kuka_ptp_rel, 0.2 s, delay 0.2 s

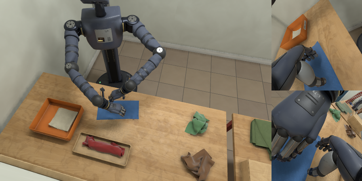R joints 76 4 -82 42 106 -62 -57, 644 45 78, 0 0 -100, 9 100 0, 70, tips 15 4 125, 21 89 126, 4 90 125, -13 90 122, -28 92 108. L joints 82 32 -96 83 115 -54 -56, 534 56 79, 0 0 -100, 9 100 0, 70, tips 15 -4 124, 21 -89 126, 4 -89 125, -12 -90 122, -27 -92 108. Torso joints 682. Base. Camera 1196 131 1219, -53 5 -85, 11 99 -1

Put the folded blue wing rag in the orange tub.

R: PTP_REL {A1 -0.92, A2 -0.58, A3 0.21, A4 -1.31, A5 -0.21, A6 0.38, A7 -1.14}
L: PTP_REL {A1 -1.11, A2 -0.27, A3 -0.01, A4 -0.63, A5 -0.43, A6 0.53, A7 -0.65}
L: GRIP(70.2)
